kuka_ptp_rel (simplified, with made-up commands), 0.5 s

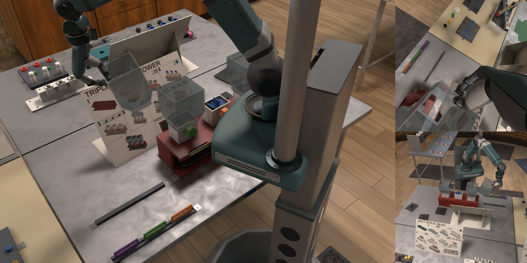R joints -21 25 88 68 -34, 523 164 1193, -37 -50 -78, 44 65 -62, 0, tips 15 37 123, 22 52 125, 5 52 125. Torso joints 763. Base. Camera -217 823 1811, 40 -63 -66, -86 -51 -4

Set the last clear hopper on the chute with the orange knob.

PTP_REL {A1 12.77, A2 -13.03, A3 8.86, A4 3.88, A5 5.21}
GRIP(0.1)
SET_thumb({thumb_x 1.0, thumb_y 1.0, thumb_z 0.0})
